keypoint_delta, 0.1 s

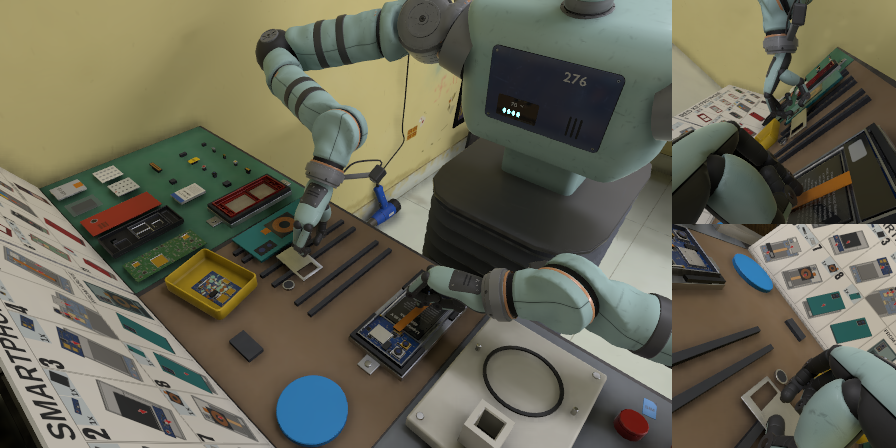R -38 509 537, -5 100 -7, -52 -9 -85, 7, tips 14 26 91, 15 53 91, 5 37 62. L 129 501 414, -35 91 21, 84 40 -37, 0, tips 18 -37 67, 15 -40 104, 5 -37 62. Base. Camera 537, 0 64 77, 100 -1 0

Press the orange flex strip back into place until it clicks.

R500500499503501504498501497t500500500i500500500m500500500 L500508500501499500501499500t500500500i499499501m500500500 B500500500
